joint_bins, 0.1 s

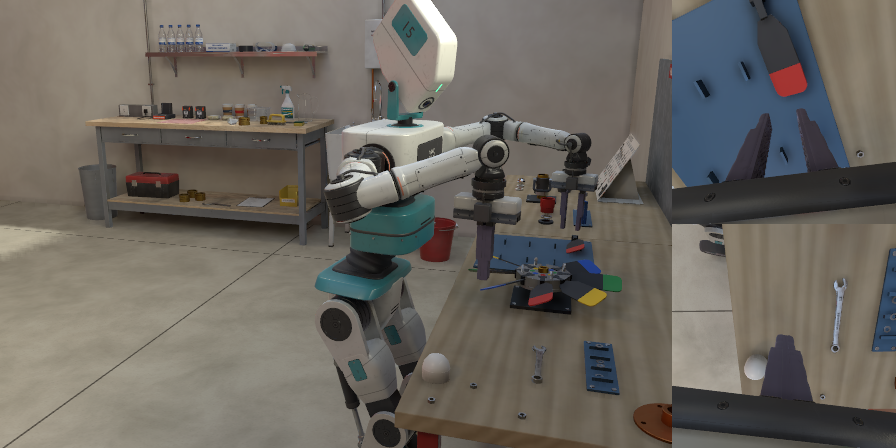R joints 85 74 -67 106 -86 108 -57, 405 -399 184, 0 0 -100, 100 -1 0, 0. L joints 103 66 -106 91 -84 86 109, 474 408 98, 0 -1 -100, 100 -9 0, 34. Torso joints 351. Base. Camera 730 -1723 651, -44 86 -26, 89 45 -1

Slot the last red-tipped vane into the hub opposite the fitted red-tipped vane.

128 128 128 128 128 128 128 1 126 134 129 117 126 128 120 68 128 128 128 128
